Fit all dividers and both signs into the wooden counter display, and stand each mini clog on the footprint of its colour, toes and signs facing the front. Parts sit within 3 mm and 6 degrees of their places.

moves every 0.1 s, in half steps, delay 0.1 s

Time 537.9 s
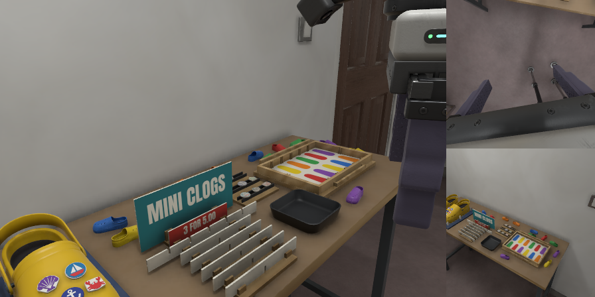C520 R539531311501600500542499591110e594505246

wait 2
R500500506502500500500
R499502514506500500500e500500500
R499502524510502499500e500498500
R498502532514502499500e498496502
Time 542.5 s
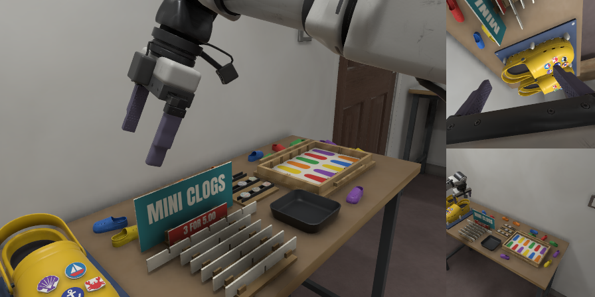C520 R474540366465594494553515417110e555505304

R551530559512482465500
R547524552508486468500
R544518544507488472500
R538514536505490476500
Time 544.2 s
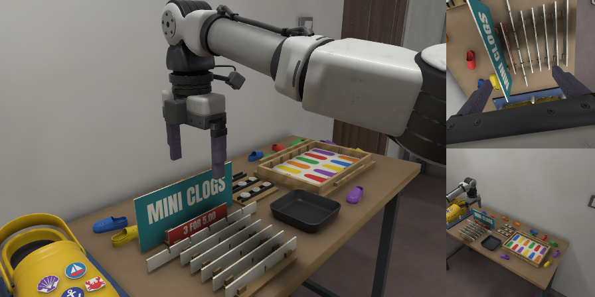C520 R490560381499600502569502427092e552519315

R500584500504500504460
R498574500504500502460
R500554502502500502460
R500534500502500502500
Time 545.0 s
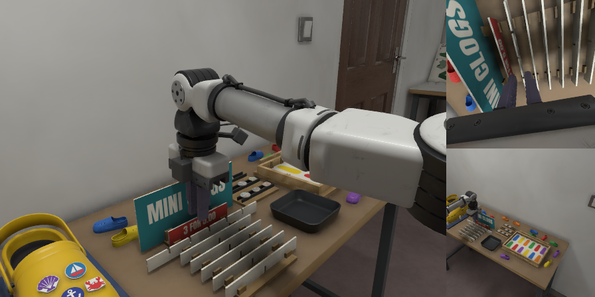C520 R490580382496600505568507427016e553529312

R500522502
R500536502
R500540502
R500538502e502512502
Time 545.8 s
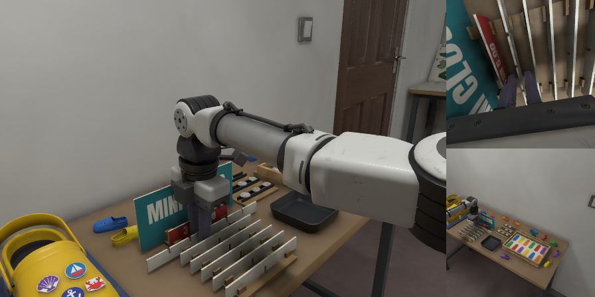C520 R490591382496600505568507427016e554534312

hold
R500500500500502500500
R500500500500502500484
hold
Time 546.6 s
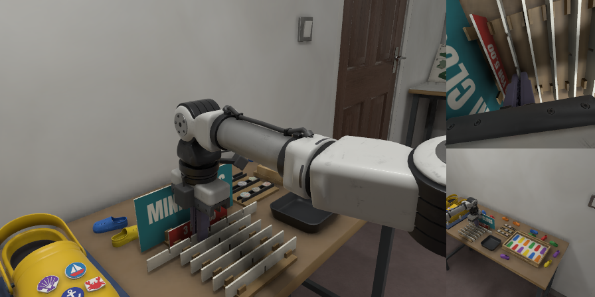C520 R490592382496600505568507427002e554535312

R500496500
R500486500
R500474500
R500456500
R502442502
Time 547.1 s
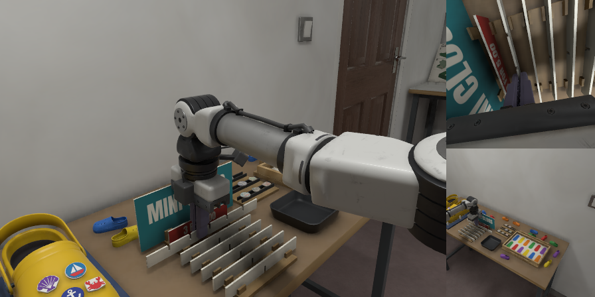C520 R490588382496600505568507427002e554533312

R509444510
R521456523500500498500e496472506
R542474544
R559488565498500498500
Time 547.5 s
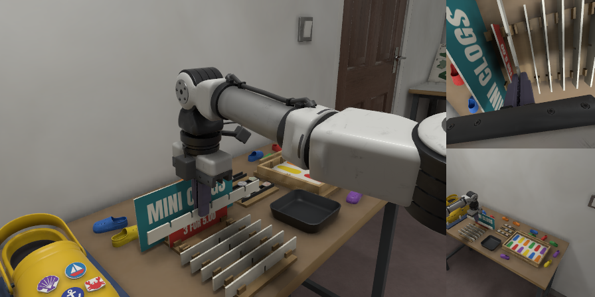C520 R493578385496600505568507427002e553528313

R572498578498500498500
R574500582
R576500582500500496500e500504542
R576500582e500498548
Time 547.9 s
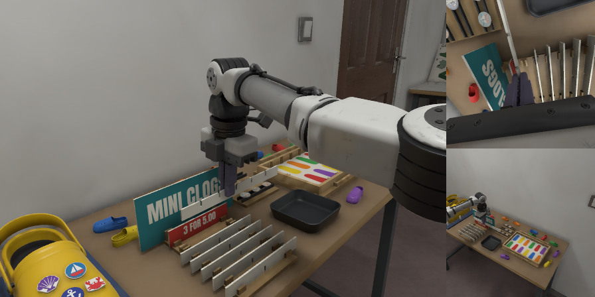C520 R508577401497600504568505427002e553529321

R576500582498500498500
R574500582498500498500
R574500582
R576498582500500498500e509498561
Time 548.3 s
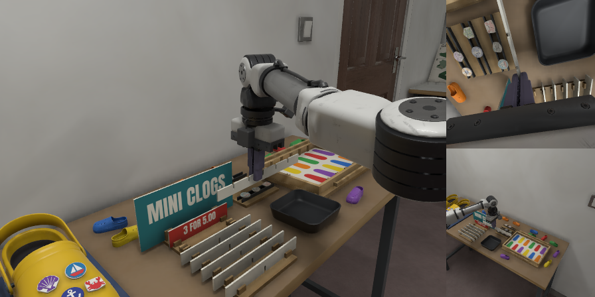C520 R523577419499600503568503427002e554530333

R576498582500500498500e511492565
R574500582
R574502580500500498500
R576500580500500496500
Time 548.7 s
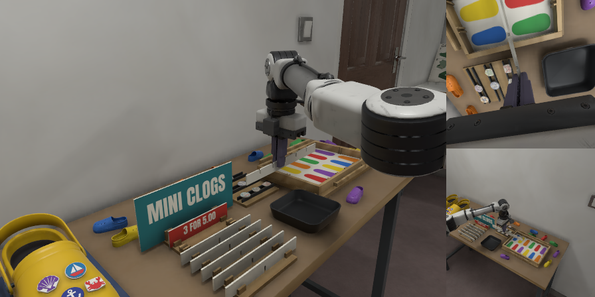C520 R539577436500600503568502427002e557529347

R576498582
R576498582500500498500e532492580
R570500576e532486574
R563502567500500498500
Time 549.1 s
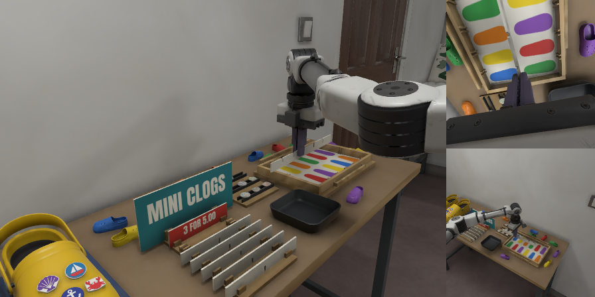C520 R555577453502600502568500427002e563528363

R547510552
R532516536
R515520517500498500500
R506520506
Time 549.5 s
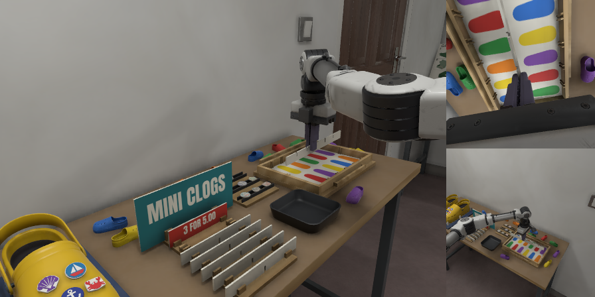C520 R564579462503600502568500427002e568529371

R500514500
hold
hold
hold
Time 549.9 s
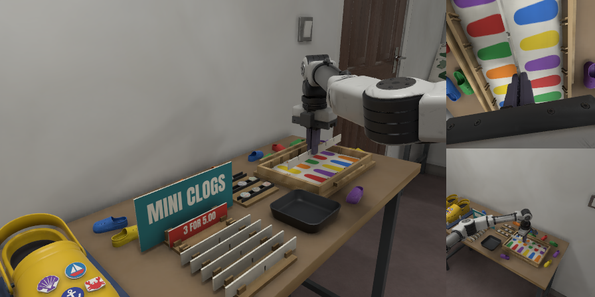C520 R565581463503600502569500428002e568530371

R500498498
R500500496500502500500
R500506498
R500516500
R502518500
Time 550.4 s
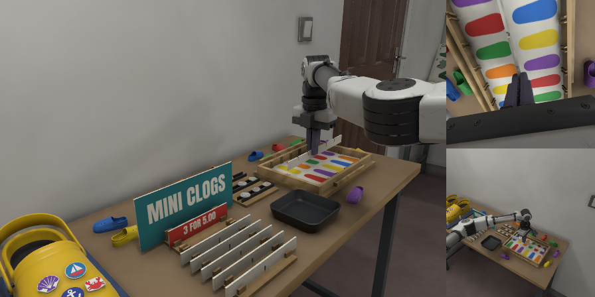C520 R565583462503600502568500427002e568530370

R500516500
R498512498
R498508498
R498508498498500502500
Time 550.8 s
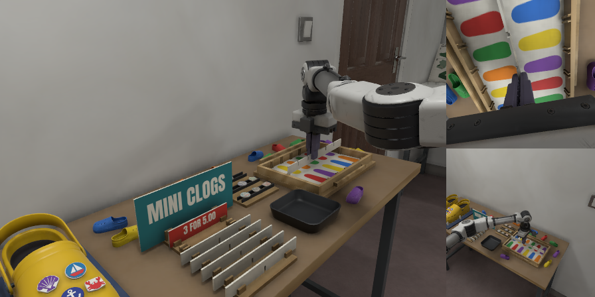C520 R565585462502600502568500427002e568532370

R498508500
R500512500498500504500
R500516500
R500518500
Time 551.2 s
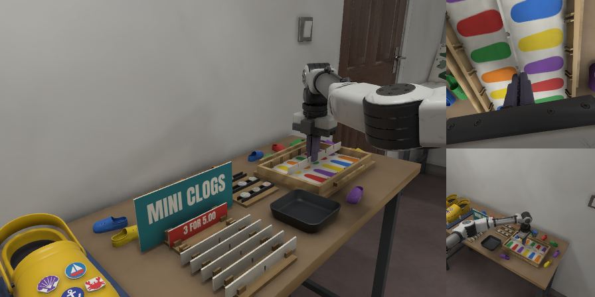C520 R565588462500600500568500427002e569532371

R498516500
R498512500
R500508500
hold
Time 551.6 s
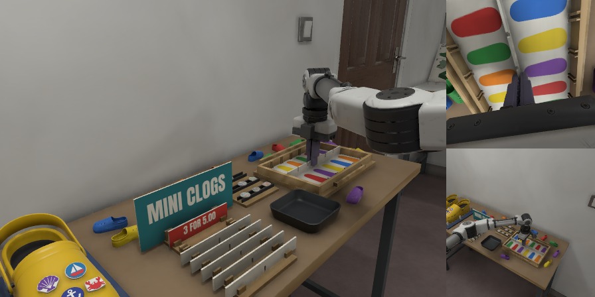C520 R565590462500600500568500427002e569534371

hold
hold
R500504500
R500506500
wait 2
